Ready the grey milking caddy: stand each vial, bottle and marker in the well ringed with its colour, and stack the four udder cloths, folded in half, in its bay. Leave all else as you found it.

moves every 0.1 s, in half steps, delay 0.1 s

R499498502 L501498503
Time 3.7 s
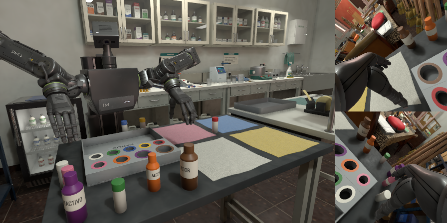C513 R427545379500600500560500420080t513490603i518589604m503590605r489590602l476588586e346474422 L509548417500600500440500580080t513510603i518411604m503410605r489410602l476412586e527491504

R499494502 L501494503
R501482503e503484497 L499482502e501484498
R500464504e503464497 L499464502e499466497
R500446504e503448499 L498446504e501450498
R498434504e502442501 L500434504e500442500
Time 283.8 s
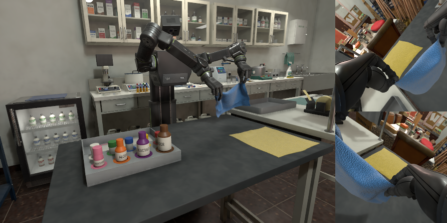C513 R565542496519597514551502414000t512533606i522541605m506545608r491536547l482535543e479461501 L601525513500600499481501598000t509464601i519465603m507454602r492464547l482465543e626475606

R477474498484508521500e501504498 L497512507500470500500
R478476499487506519500e502500501 L495510507501472498500
R481478498488506517500e502500501 L495510507501476498500
R484482497490504513500e502500501 L496506505500480500500
R486486498491504509500e503504499 L496506505500484500500
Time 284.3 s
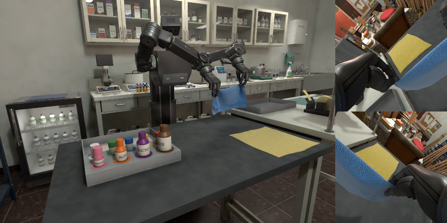C513 R560538495506600503547500411000t512533606i522541605m506545608r491536547l482535543e479461502 L601528514500600499462501592000t509464601i519465603m507454602r492464547l482465543e626474604

R489490500494504508500e503502499 L497504503500488500500
R491492500 L497502503
L497500503500496500500
R496498500499500502500
R497498501 L497498501
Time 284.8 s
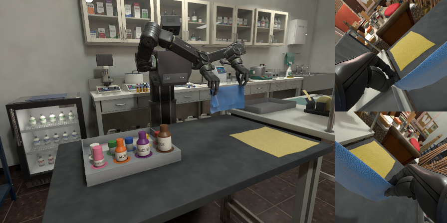C513 R559536494501600500545499411000t511533606i522541605m506545609r491536547l482535543e479461502 L601529514500600499455501590000t509464601i519465603m507454602r492464547l482465543e625474603

hold
hold
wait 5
R493498497 L495498498
R490498493 L489498495
R483498488 L483498488
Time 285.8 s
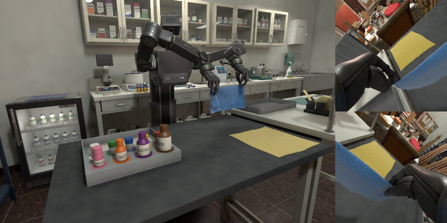C513 R559536494500600500545500411000t511533606i522541605m506545609r491536547l482535543e479460502 L601529514500600499455501589000t509464601i519465603m507454602r492464547l482465543e625474603

R477498483 L477498483
R470498478 L470498478
R466498474 L464496473
R459496469 L459496469
R454496465e455498493 L454496465
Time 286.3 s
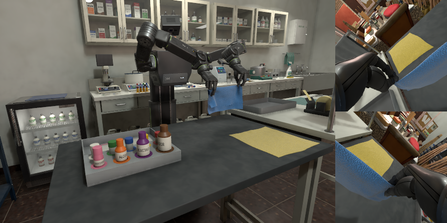C513 R554536490501600500545500411000t511533606i522541605m506545609r491536547l482535543e474461500 L597529510500600499455500589000t509464601i519465603m507454602r492464547l482465543e624472597

R452496461 L451496463
R450496460 L449496462498500499500
R450496460 L450496460e471486441
R450496460 L450496460
R450496460 L450496460
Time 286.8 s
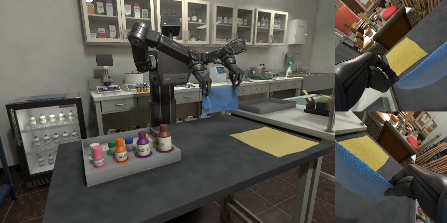C513 R545535482501600500545500411000t511533606i522541605m506545609r491536547l482535543e464461499 L587528502500600499455501589000t509464601i519465603m507454602r492464547l482465543e619470586

R450498460 L452496461
R452498461 L452496461
R452496461 L452496461
R452496461497502501500e450524495 L452498461
R452496461 L452496461e459494449
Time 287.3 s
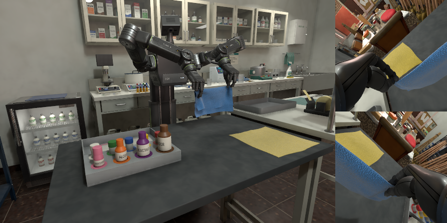C513 R535535473501600500545500411000t511533606i522541605m506545609r491536547l482535543e453462498 L577528494500600499455501589000t509464601i519465603m507454602r492464547l482465543e613469574

R452498461 L452496461
R452496461 L453496462
R451496463e452524500 L453496464
R453496462e450532500 L453496464
R452496461 L451496463
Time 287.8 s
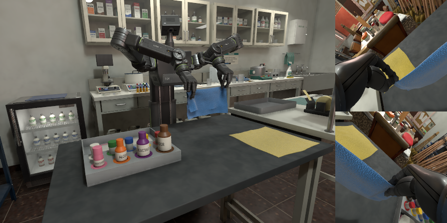C513 R525534465500600499545499410000t511533606i522541605m506545609r491536547l482535543e442466498 L567527485500600499455501589000t509464601i519465603m507454602r492464547l482465543e604468564

R452498461 L452496461
R453496462 L452496461
R453496462 L453496462
R458496466 L460498467
R465496471 L465498471
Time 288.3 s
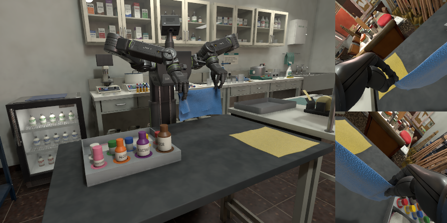C513 R515534456500600499544499410000t511533606i522541605m506545609r491536547l482535543e433471499 L557527476500600499455501589000t509464601i519465603m507454602r492464547l482465543e595469556

R470496478 L470496478498500499500e464502478
R477496483 L477496483
R483496488 L483496488
R488496493 L490498493
L495498498
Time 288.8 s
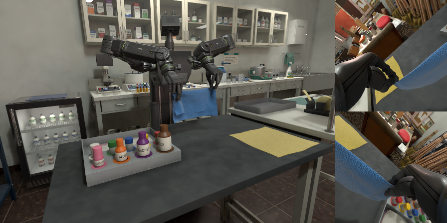C513 R508534451500600499544499410000t511533606i522541605m506545609r491536547l482535543e428473500 L551526471501600499455501589000t509464601i519465603m507454602r492464547l482465543e588470551

hold
hold
R501498503
hold
hold
hold
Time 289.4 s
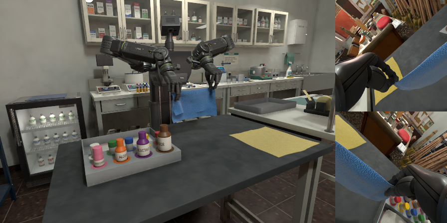C513 R507533450500600499544499410000t511533606i522541605m506545609r491536547l482535543e428473500 L550526470501600499455501589000t509464601i519465603m507454602r492464547l482465543e587470551

hold
R505498504 L505500504
Re507494499
hold
L502498505
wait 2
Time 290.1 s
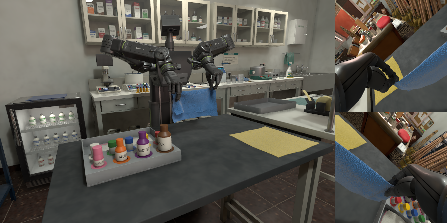C513 R508533450500600499544499410000t511533606i522541605m506545609r491536547l482535543e429472500 L550526470501600499455501589000t509464601i519465603m507454602r492464547l482465543e587470551

L501498503
B500498500
B500492500
B500483500
R495500502 B500473499
B500465499
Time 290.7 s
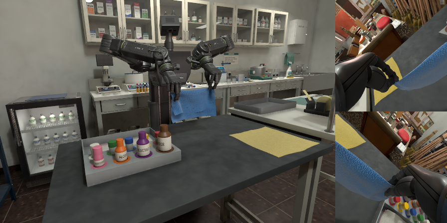C513 R506533449500600499544499410000t511533606i522541605m506545609r491536547l482535543e425472498 L548526469500600499455501589000t509464601i519465603m507454602r492464547l482465543e584470549

B501457499
B501450499
B500445499
B500442499
B501439499
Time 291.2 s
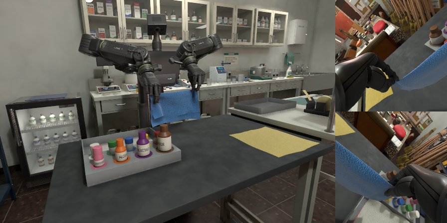C513 R483533438500600499544499410000t511533606i522541605m506545609r491536547l482535543e404472488 L526526458501600499456501590000t509464601i519465603m507454602r492464547l482465543e563470538

B501438499
B500440498
B500443498
L504498506500500500500 B500447499
B501452499
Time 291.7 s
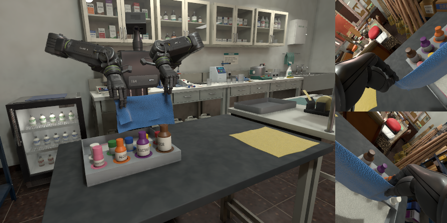C513 R452534423500600499544499410000t511533606i522541605m506545609r491536547l482535543e374472474 L495526442501600499456501590000t509464601i519465603m507454602r492464547l482465543e533470523

B501459499
B500467500
B500475500
B500485500
hold
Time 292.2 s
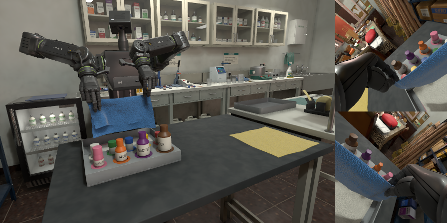C513 R434534414500600499543499410000t511533606i522541605m506545609r491536547l482535543e356472464 L477527433501600499456501590000t509464601i519465603m507454602r492464547l482465543e515470514

hold
hold
hold
hold
hold
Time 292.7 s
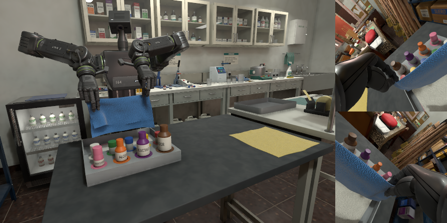C513 R434533413500600499543499410000t511533606i522541605m506545609r491536547l482535543e354472464 L476526433501600499456501590000t509464601i519465603m507454602r492464547l482465543e514470513

hold
hold
hold
hold
hold
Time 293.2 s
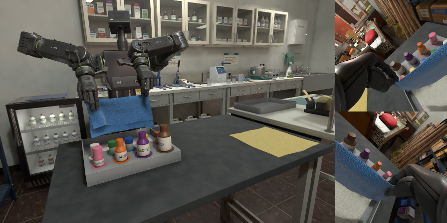C513 R433533413500600499543499410000t511533606i522541605m506545609r491536547l482535543e354472464 L476526433501600499456501590000t509464601i519465603m507454602r492464547l482465543e514470513

R502500501 L502500501
R504504500 L504504500
R507508499 L507508499
R509512495 L508512497
R510514493 L510516493
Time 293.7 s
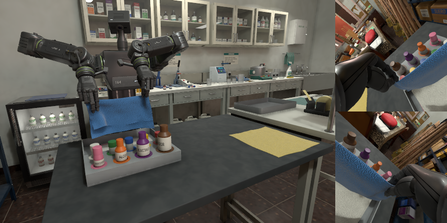C513 R434534413500600499543499410000t511533606i522541605m506545609r491536547l482535543e355473463 L476527432501600499456501590000t509464601i519465603m507454602r492464547l482465543e514471513

R511518490 L510520491
R512524488 L513524490
R514528489 L515528491
R513530490 L512532492
R509534495 L509534495
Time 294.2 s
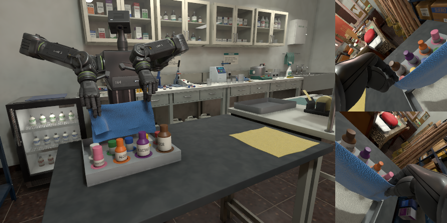C513 R436539410500600499543499410000t511533606i522541605m506545609r491536547l482535543e358474461 L478532430501600499456501590000t509464601i519465603m507454602r492464547l482465543e514474512

R505534498e509528491 L504536500
R502536501e504534491 L503536503
R499534506e501530494 L499536506
R498532510e500522496 L497536512
R495528515e499516497 L495534517
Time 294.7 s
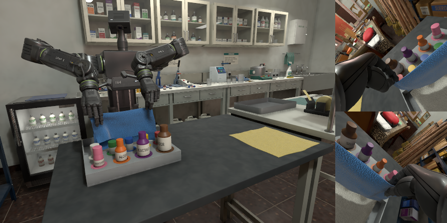C513 R437546409500600499543499410000t511533606i522541605m506545609r491536547l482535543e360480460 L479539429501600499456501590000t509464601i519465603m507454602r492464547l482465543e514478511

R492524518498500499500e494514499 L492530523
R491522520496500498500e490510502 L491526526
R490520522496500498500 L488524527
R489520524495500498500 L487524529
R489520526 L487524529e502502501
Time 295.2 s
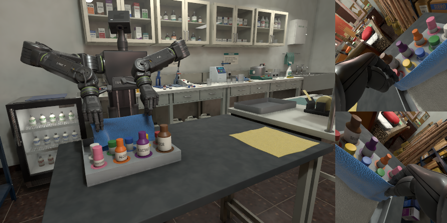C513 R435552412501600498544497410000t511533606i522541605m506545609r491536547l482535543e358482460 L477546433501600499456501590000t509464601i519465603m507454602r492464547l482465543e515481511

R489520526495500498500 L489524530
R489520526495500498500 L487522529
R491520525495500498500 L489522530
R489520524495500498500 L489524530500498500500
R491520525495498498500 L489524530
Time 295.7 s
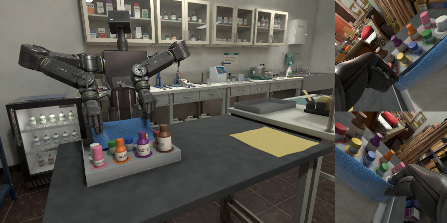C513 R433557417503600494543493410000t511533606i522541605m506545609r491536547l482535543e354485461 L475551439501600499456502590000t509464601i519465603m507454602r492464547l482465543e515481511

R491518525495498498500 L488526527
R490520522495500496500 L488526527498500499500
R490522522495500496500 L488526527
R490522522495500498500 L488526527
R490522522495500498500 L490526528
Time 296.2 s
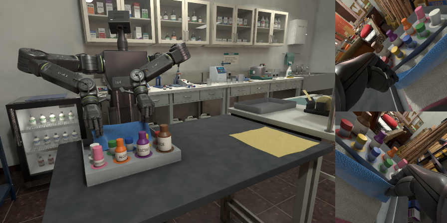C513 R431561421505599490544489411000t511533606i522541605m506545609r491536547l482535543e351489462 L472557444501600498456503590000t509464601i519465603m507454602r492464547l482465543e516484511

R490522522495500498500 L490528528
R493522521495500498500 L491528526e495514496
R493522521 L489528526e493514495
R492522518495498498500 L489528526e492514494
R491524520495498498500 L489528526e493516495
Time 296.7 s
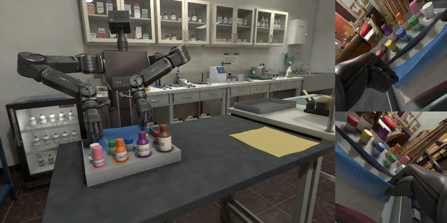C513 R429566425507599486544485411000t511533606i522541605m506545609r491536547l482535543e348493463 L470563449501600498456503590000t509464601i519465603m507454602r492464547l482465543e516487510

R492524518495500498500 L491528525498498499500e493516495
R493522516495500498500 L492524523
R495518515 L494522519
R496514514496500498500 L495518517
R497510512 L496514514
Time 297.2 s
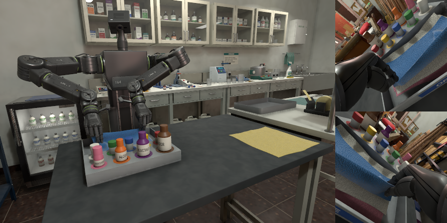C513 R427571428508598483544481412000t511533606i522541605m506545609r491536547l482535543e347497464 L467569453502600497455503589000t509464601i519465603m507454602r492464547l482465543e515490509

R497508507 L497510512
R498506505498500499500 L499506508
L499504506
hold
hold
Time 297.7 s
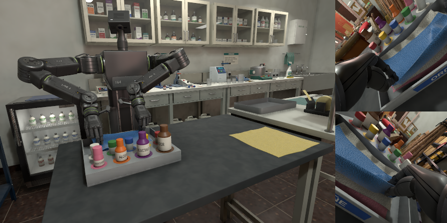C513 R427573429509598482544480412000t511533606i522541605m506545609r491536547l482535543e346498465 L467571455502600497455503589000t509464601i519465603m507454602r492464547l482465543e514491509

hold
Rt507543475 Lt508476487i494512493
Rt505532484i494488494m497483488r500500501l500500501 Lt507484492i498505497m497506497r500500501l500500501
Rt502509495i499502499m499501496r500498505l500499503 Lt505500500i501492501m498498501r500502505l501502504
Rt501490499i498513500m499510497l501497505 Lt504513503i503479503m499490503l500501505
Rt501487498i498515500m499511497r500499507l501498505 Lt506515504i504479502m500490503r500501507l501502506
Rt502485499i499515499m499510498 Lt507517504i502481501m500492502l500501504
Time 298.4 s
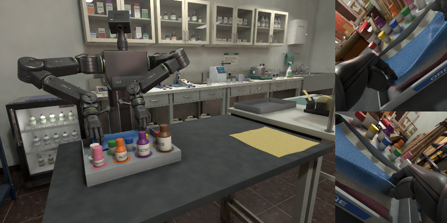C513 R427573429509598481544479412001t511534604i522545605m506549606r491534551l482534546e346498465 L467571455502600497455503589000t508465601i518458604m506450604r492466551l482466546e514491509

Rt500493500i499506500m500504500l500500502 Lt502507501i500494499m500497500
Rt500499500 Lt500501500i499500500r500500501
Rt500501501l500500501 Lm500501500
Ri500499500m500499500
Li500501500
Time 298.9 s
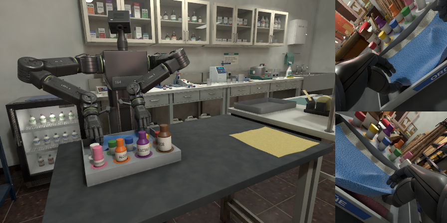C513 R427573429509598481544479412023t513521604i520557605m505557605r491534555l482533550e346498465 L467571455502600497455503589023t513479605i520443605m506443605r492466555l482467550e514491509

R500496504 L501494503
R499492506 L501490503
R499488508 L501484503
R497484512 L500482504
R495482517 L499478506
R493480521 L498474510
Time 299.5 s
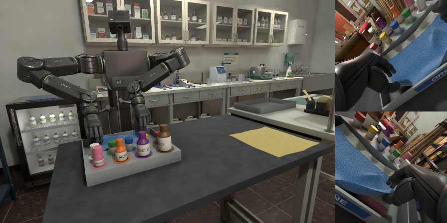C513 R426572430509598481544479412022t513522605i520557605m505557605r491534555l482533550e345498465 L467569455502600497455503589022t513478605i520443605m506444605r492466555l482467550e515490509

R489478524 L495470511
R489474526 L495468511
R489468524e481484509 L495464511e503478503
R490462522e482480512 L497462512e502470505
R494456519 L498460510e502470505
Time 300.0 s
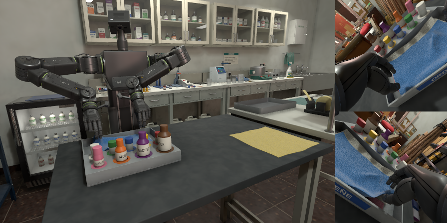C513 R424567434509598481544479412022t513522605i520557605m505557605r491534555l482533550e341496467 L466563457502600497455504589022t513478605i520443605m506444605r492466555l482467550e516487510

R495452515 L499460508e498458505
R498450510 L500460504e496458505
R499452506 L500462504e493454506
R501456503 L499468502e496466505
R501462503 L501474503e498474505
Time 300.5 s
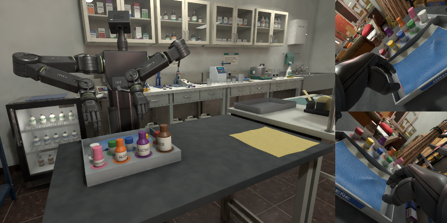C513 R423557437509598481544479412022t513522605i520557605m505557605r491534555l482533550e338492470 L465555458502600497455503589022t513478605i520443605m506444605r492466555l482467550e515478511

R502470501 L501480503e500486504
R501476503 L501484503
R501486503
R501492503
hold
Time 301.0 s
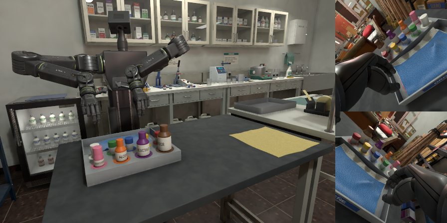C513 R423552437509598481544479412022t513522605i520557605m505557605r491534555l482533550e337490471 L465551458502600497455503589022t513478605i520443605m506444605r492466555l482467550e515475512

hold
hold
B501505500
B502513500
L505500502499500502500 B503523500
B504532500
